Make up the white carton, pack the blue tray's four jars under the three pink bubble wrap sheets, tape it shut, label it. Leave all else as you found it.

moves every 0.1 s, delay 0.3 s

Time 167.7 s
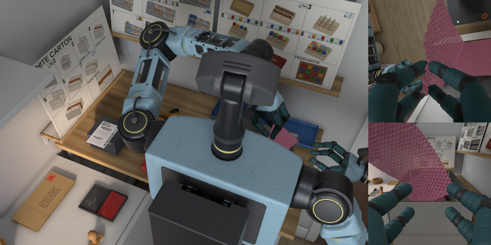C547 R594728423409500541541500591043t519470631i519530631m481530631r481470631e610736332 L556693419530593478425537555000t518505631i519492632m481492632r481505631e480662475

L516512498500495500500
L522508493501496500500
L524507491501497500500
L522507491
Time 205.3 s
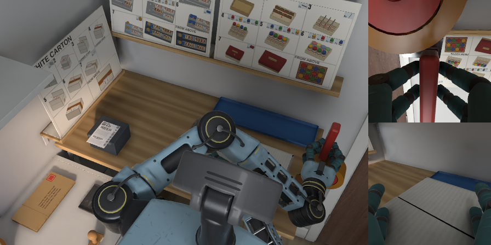C547 R536753449488517598599500513112t519434631i519566631m481565631r481433631e568747323 L596714418544500590410500544015t518515630i519484631m481483631r481514630e513675400

hold
Rm500501500 L499499500
hold
Rr500499500
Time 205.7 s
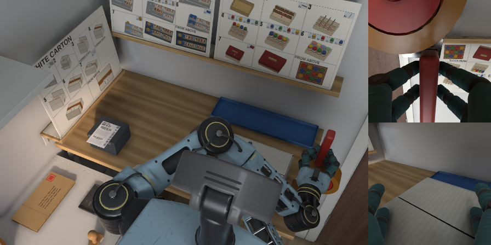C547 R535753449487517598599500513112t519434631i519566631m481566631r481433631e568746323 L595720419545500589411500545015t518515630i519484631m481483631r481514630e513681402

hold
L498499500
Rm500502500
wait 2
L496499501
L493499503
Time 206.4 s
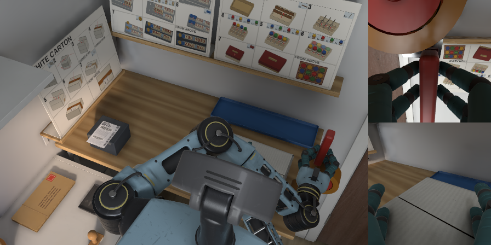C547 R535753449487517598599500513112t519434631i519566631m481566631r481434631e568746323 L595720419545500589411500545015t518515630i519484631m481483631r481514630e513681402

Rm500501499 L488499505
L484499508
L481499509
L479499510
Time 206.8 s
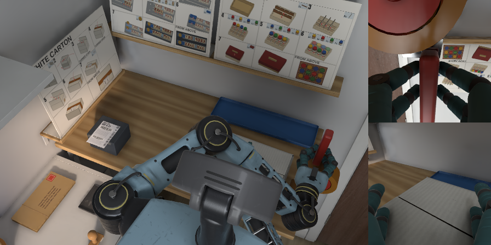C547 R535753448488517598599500513112t519434631i519566631m481566632r481434631e568746323 L594720419545500589411500545015t518515630i519484631m481483631r481514630e512681403

Rr500500499 L479499510
L480499510t500472484m500544464r499457467
L483499509e491494507
L487499506
